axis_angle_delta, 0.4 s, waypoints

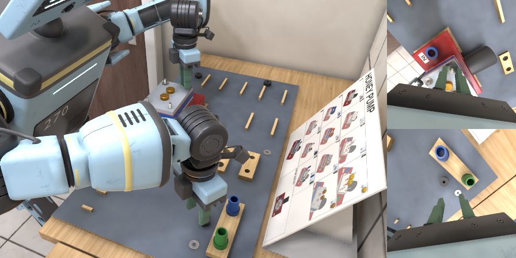R 575 -175 94, -1 0 -100, 83 -56 -1, 35. L 379 216 141, 0 0 -100, 71 -71 0, 20. Base. Camera 714 -551 626, -29 73 -62, 92 38 1

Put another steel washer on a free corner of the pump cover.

right position: 0.4 -2.4 -4.8; rotation: 0.00 -0.02 -1.00 22.4
left position: 0.0 0.0 -0.8; rotation: -0.20 0.96 0.18 0.1; gripper: 1.6
base: 0.0 0.0 0.0
